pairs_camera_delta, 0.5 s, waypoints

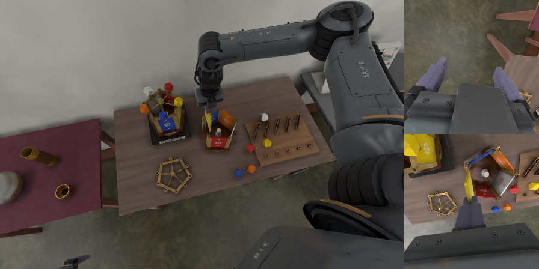R 26 -104 735, 0 40 92, 97 -22 9, 3. L -414 490 613, -1 40 92, -15 -91 39, 94. Base. Camera 954, 0 -40 -92

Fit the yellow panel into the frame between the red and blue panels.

R: position x=-6 y=+47 z=+98 rotation rx=+0.4 ry=-0.3 rz=+0.0 grip=-3 | L: position x=+1 y=+0 z=+0 rotation rx=+0.0 ry=+0.1 rz=+0.0 | base forward=+0 left=+0 turn_left=+0.0
